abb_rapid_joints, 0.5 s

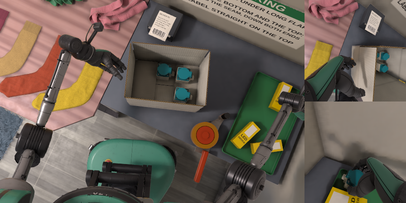R joints 33 41 -3 38 -2 -63 106, 448 -709 65, 31 -12 -95, -44 -90 -3, 54, tips 15 11 124, 21 81 126, 4 80 125, -12 79 121, -27 86 110. L joints 41 8 -23 64 56 -96 59, 492 11 175, -57 -73 -38, -53 -3 85, 80, tips 15 1 125, 21 -94 125, 4 -94 125, -13 -95 122, -27 -96 107. Torso joints 385. Base. Camera 269 -131 1199, 12 2 -99, 8 -100 -1
T_ROB_R: MoveAbsJ [33.0,41.0,-3.2,37.6,-2.0,-63.2,105.9], vmax, fine, tool0;
T_ROB_R: g_MoveTo 54.1;
T_ROB_R: Set_thumb [15.4,11.3,124.3];
T_ROB_R: Set_index [20.8,80.8,125.5];
T_ROB_R: Set_middle [3.9,80.1,125.4];
T_ROB_R: Set_ring [-12.1,78.5,121.4];
T_ROB_R: Set_little [-27.0,86.2,110.1];
T_ROB_L: MoveAbsJ [41.0,7.7,-23.2,64.3,56.3,-95.9,59.2], vmax, fine, tool0;
T_ROB_L: g_MoveTo 79.8;
T_ROB_L: Set_thumb [15.0,0.6,124.6];
T_ROB_L: Set_index [21.1,-94.1,125.2];
T_ROB_L: Set_middle [3.9,-94.2,125.3];
T_ROB_L: Set_ring [-12.8,-94.6,121.9];
T_ROB_L: Set_little [-27.4,-95.6,106.8];
Set_torso [385.2];
Set_base [0.0,0.0,0.0];

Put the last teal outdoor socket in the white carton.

T_ROB_R: MoveAbsJ [31.2,41.9,-2.1,41.8,-1.1,-66.0,105.2], vmax, fine, tool0;
T_ROB_R: g_MoveTo 36.4;
T_ROB_R: Set_thumb [15.4,26.4,122.4];
T_ROB_R: Set_index [20.8,72.2,125.1];
T_ROB_R: Set_middle [3.9,76.7,124.6];
T_ROB_R: Set_ring [-12.1,76.4,121.5];
T_ROB_R: Set_little [-27.5,90.4,108.9];
T_ROB_L: MoveAbsJ [40.9,7.7,-23.2,64.4,56.3,-95.9,59.2], vmax, fine, tool0;
T_ROB_L: g_MoveTo 80.1;
T_ROB_L: Set_thumb [14.9,1.1,124.4];
T_ROB_L: Set_index [21.1,-94.2,125.1];
T_ROB_L: Set_middle [3.9,-94.8,125.6];
T_ROB_L: Set_ring [-12.8,-94.8,121.9];
T_ROB_L: Set_little [-27.4,-95.8,106.9];
Set_base [0.1,0.0,0.0];
